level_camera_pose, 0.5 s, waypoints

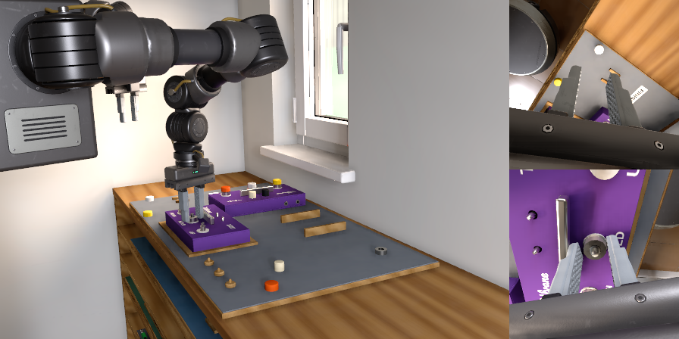R -160 356 1197, 0 100 0, -74 0 -67, 29. L -374 157 1547, 0 100 0, 69 0 73, 30. Base. Camera 420, -1 21 98, 100 4 0
R460589549500600500426500433029 L406539637500600500569500573030 B500500500

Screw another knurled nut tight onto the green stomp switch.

R460589549500600500530500405029 L406539637500600500568500573030 B500500499
